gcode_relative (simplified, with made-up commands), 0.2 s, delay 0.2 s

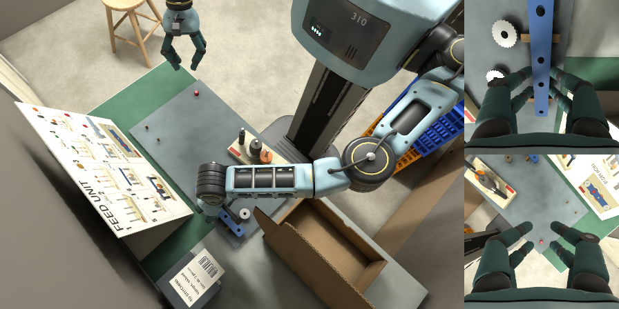R 398 -239 245, 26 28 -93, 74 -68 0, 26, tips 19 -21 131, 19 21 131, -19 21 131, -19 -21 131. L 566 53 32, 0 0 -100, 100 0 0, 20, tips 19 17 132, 19 -19 133, -19 -19 132, -19 18 132. Base. Camera 673 217 847, -28 -28 -92, -73 69 1

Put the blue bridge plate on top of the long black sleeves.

T1 G91 G1 X0.0 Y0.0 Z0.0 A0.0 B0.0 C0.0 S25.9
T2 G91 G1 X-3.9 Y-0.5 Z30.9 A0.0 B0.0 C0.0 S5.7
